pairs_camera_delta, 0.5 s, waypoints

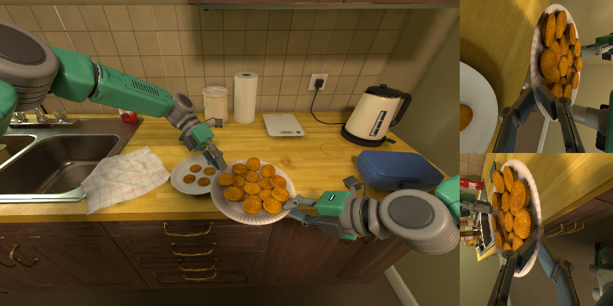R 143 132 444, -59 15 79, 44 88 16, 4. L -25 42 558, 60 80 -4, 45 -38 -81, 4. Base. Camera 489, 0 -79 -62

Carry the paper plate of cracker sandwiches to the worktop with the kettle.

R: position x=-1 y=+0 z=+0 rotation rx=+0.2 ry=+0.0 rz=-0.6 grip=-4 | L: position x=-1 y=+0 z=+0 rotation rx=-0.3 ry=-0.2 rz=+0.2 grip=-4 | base forward=+73 left=-87 turn_left=+6.8
